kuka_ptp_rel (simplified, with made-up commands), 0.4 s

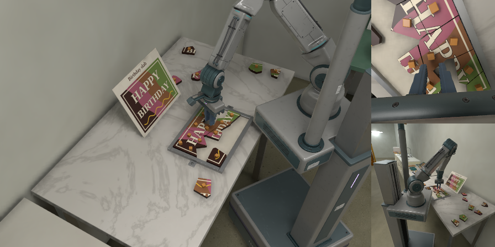R joints -28 42 47 122 -52 38 13, 229 385 62, 0 0 -100, 99 15 0, 19. Torso joints 592. Base. Camera -635 915 1124, 61 -30 -73, -45 -90 0

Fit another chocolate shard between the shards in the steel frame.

PTP_REL {A1 8.03, A2 -9.48, A3 -4.68, A4 10.18, A5 6.07, A6 -8.16, A7 13.33}
